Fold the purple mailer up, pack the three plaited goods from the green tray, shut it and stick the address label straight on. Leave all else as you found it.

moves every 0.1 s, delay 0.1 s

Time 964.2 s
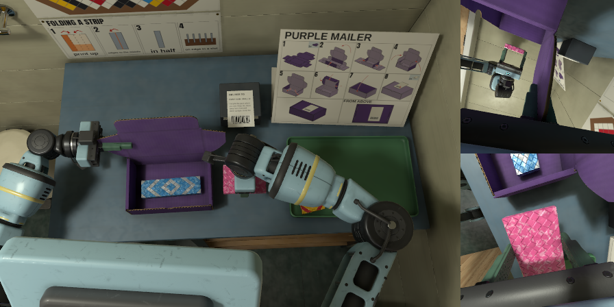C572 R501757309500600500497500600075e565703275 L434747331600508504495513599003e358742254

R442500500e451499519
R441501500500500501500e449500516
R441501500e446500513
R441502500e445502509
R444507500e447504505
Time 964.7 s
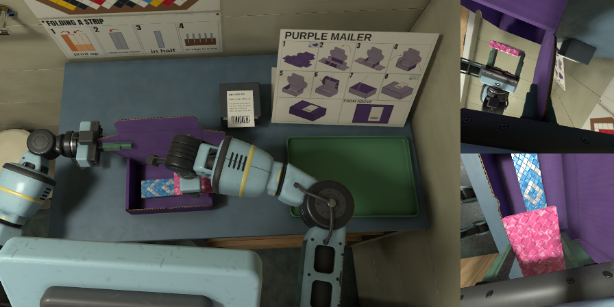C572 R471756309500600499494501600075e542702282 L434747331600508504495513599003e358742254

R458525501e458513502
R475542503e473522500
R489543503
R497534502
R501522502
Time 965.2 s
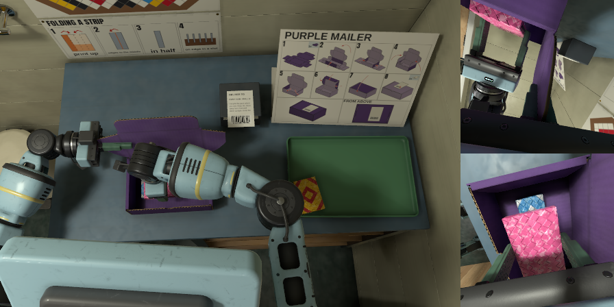C572 R452773310500600500495500600075e522712282 L434747331600508504495513599003e358742254

R501512501
R501507501
R501505500
hold
hold
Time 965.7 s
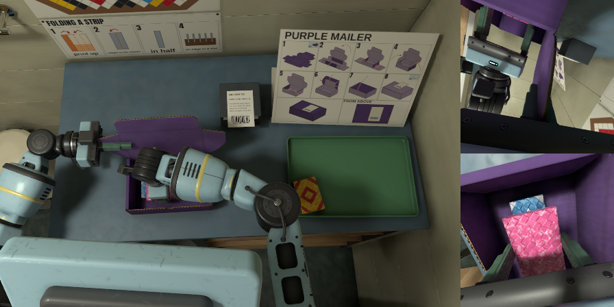C572 R452778310500600500495500600075e522715282 L434747331600508504495513599003e358742254

hold
R500500501500500500516
hold
hold
hold
R500491499
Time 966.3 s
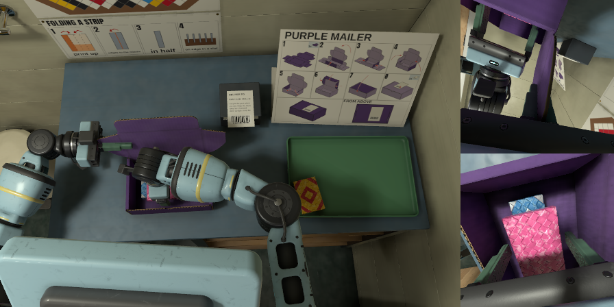C572 R452778310500600500495500600091e522715282 L434747331600508504495513599003e358742254

R500476498
R506461497e508477502
R515452496e516471502
R530459497
R548479497
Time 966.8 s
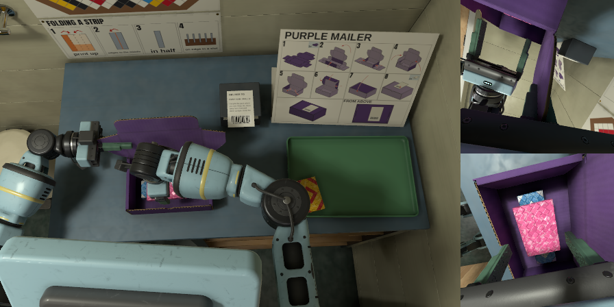C572 R456760309500600500494500600091e531704283 L434747331600508504495513599003e358742254

R560493498
R564499498e560498488
R563501497e557499484
R563502497e555500480
R560503497499505499500
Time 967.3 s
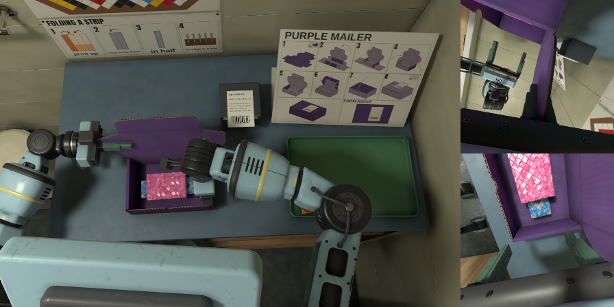C572 R486757308499600501494499600091e557703278 L434747331600508504495513599003e358742254

R556504497499515499500
R552506495500525500497
R549507494500531500500
R548508495500535500500e534501472
R547508495499536500500
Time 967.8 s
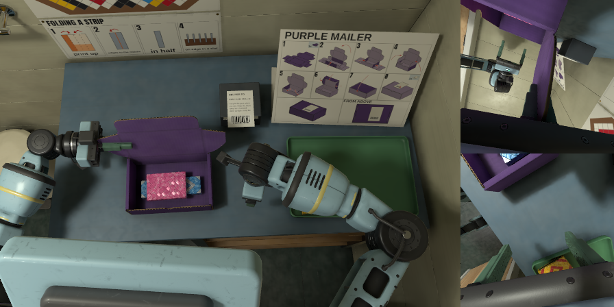C572 R519760305500600500534500594091e585705262 L434747331600508504495513599003e358742254

R547508494499536500500
R547509494500535500500
R547509494500535500500
R546508495500535500500
R539507496500530500500
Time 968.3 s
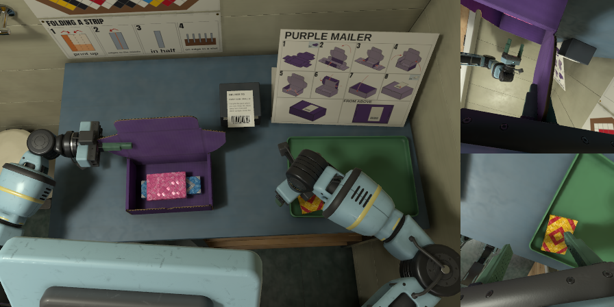C572 R543764302500600500582500557088e597707248 L434747331600508504495513599003e358742254

R529505497500522500500e510498483
R517503498500513500500
R506501499
hold
hold
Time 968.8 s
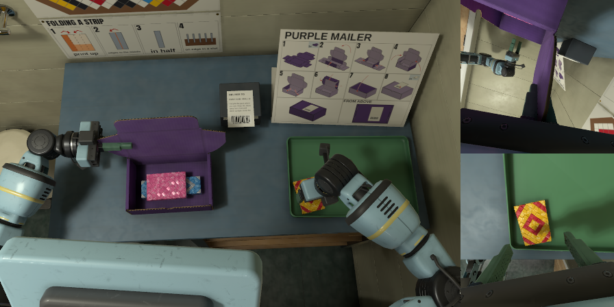C572 R556766300499600500597500524088e603707239 L434747331600508504495513599003e358742254

R499510500500500499497
R499521499
R500531499500499500496
R500533500
R499528500
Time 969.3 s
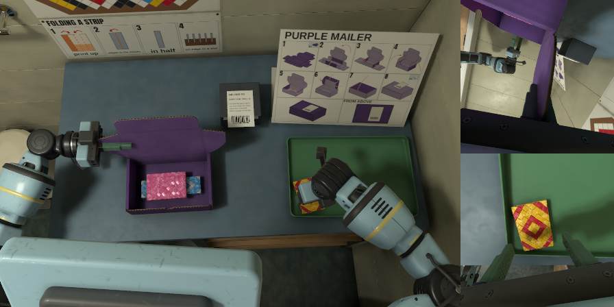C572 R556776300500600500597500525082e602711240 L434747331600508504495513599003e358742254

R499518500
R500509500
hold
hold
R500500500500500500497
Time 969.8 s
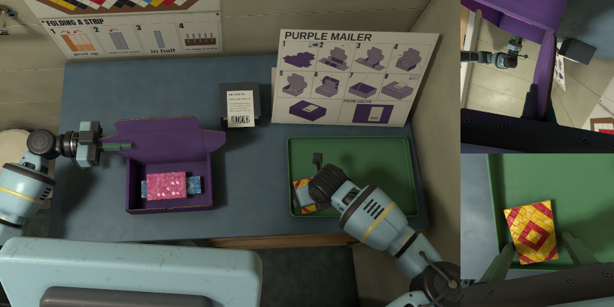C572 R556783300500600500597500525082e602713241 L434747331600508504495513599003e358742254

hold
R500500500500500500497
hold
R500500500500500500497
hold
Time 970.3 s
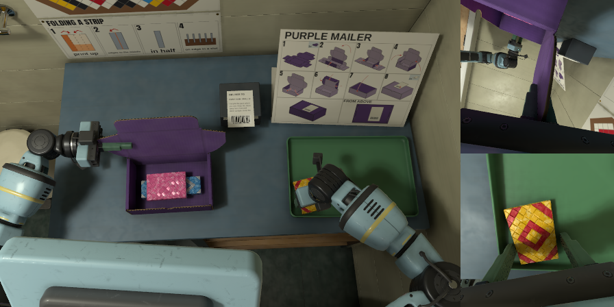C572 R556783300500600500597500525073e602713241 L434747331600508504495513599003e358742254

R500500501499500500497
hold
R500500500500500500497
hold
R500500500500500500497
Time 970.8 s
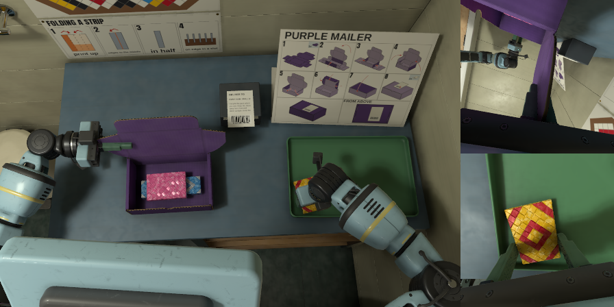C572 R556783300500600500597500525067e602713241 L434747331600508504495513599003e358742254

hold
R500500501500500500497
hold
R500500500500500500497
R500500500500500500497
R500501500500500500497
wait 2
R500484500
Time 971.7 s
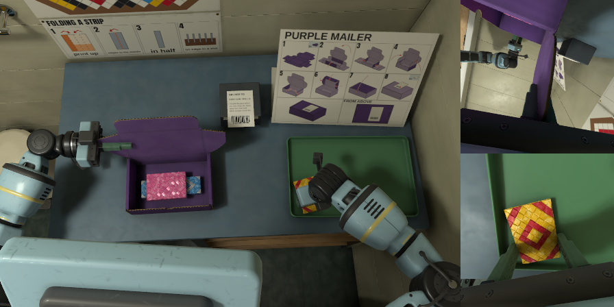C572 R556783300500600500597500525065e602713241 L434747331600508504495513599003e358742254

R499466501
R496451502e501483500
R491448502500498500500e499481503
R481460504500486500500
R470479506499473499500
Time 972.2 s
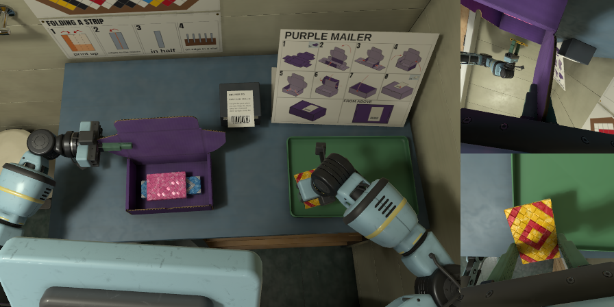C572 R553762300500600501596500529065e602706241 L434747331600508504495513599003e358742254

R461491508499466499500
R455496510500463500500
R453498510500462500500e474497532
R452498510500462500500e471495532
R452497510500462500500
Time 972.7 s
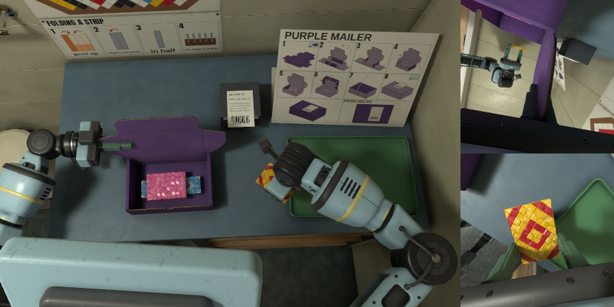C572 R530758305500600500557500582065e591704256 L434747331600508504495513599003e358742254

R452498509500463500500
R451499508500465500500
R449499507500469500500
R445499505500481500500e457497525
R440499503e453495523
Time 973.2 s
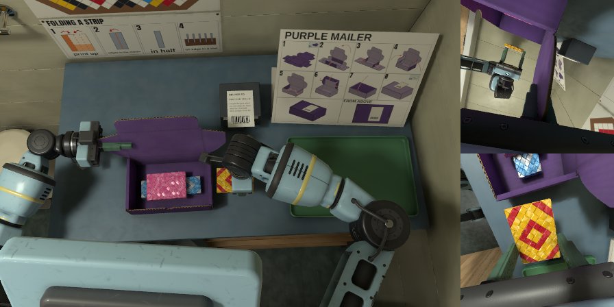C572 R499756309500600500495500600065e566703274 L434747331600508504495513599003e358742254

R438500501e450496520
R438500500
R438500500
R440503500
R449518501
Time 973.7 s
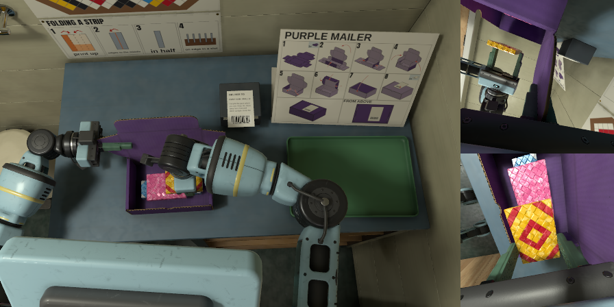C572 R465757309501600499495501600065e536703282 L434747331600508504495513599003e358742254

R462532502501500501500e462515502
R479536503e480517500
R494532503e492516500
R501523502
R501513501
